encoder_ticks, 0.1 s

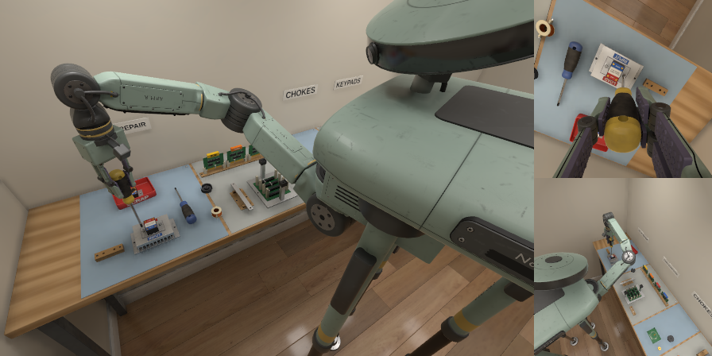R joints 5 110 -74 82 -72 109 -110, 642 335 221, 1 -1 -100, -21 98 -1, 31. Torso joints 594. Base. Camera 66 419 637, 53 -56 -64, -71 -70 3
2103,3298,1211,2976,1226,3283,799,31,594,0,0,2048

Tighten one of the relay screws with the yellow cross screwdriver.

2102,3287,1217,2982,1215,3284,599,0,593,0,0,2048
